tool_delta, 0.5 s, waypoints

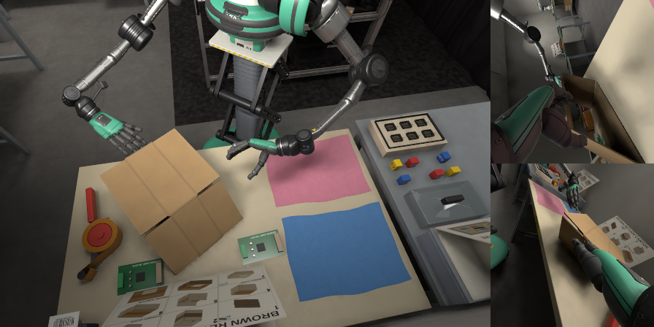R -426 816 576, 17 98 -11, 85 -21 -48, 29, tips 56 104 74, 27 143 97, 5 153 102, -18 145 97, -40 120 88. L -11 782 454, -67 48 -57, 69 10 -72, 80, tips 15 -1 125, 21 -99 126, 4 -94 125, -12 -94 122, -27 -93 108. Base. Camera 1711, 0 86 51, 100 0 0

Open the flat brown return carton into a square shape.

R500500500500500500501t500500500i501499500m500500500r500500500l500502497 L507512516491487531488t500493501i500508501m500504500r500505500l500502501 B500500500
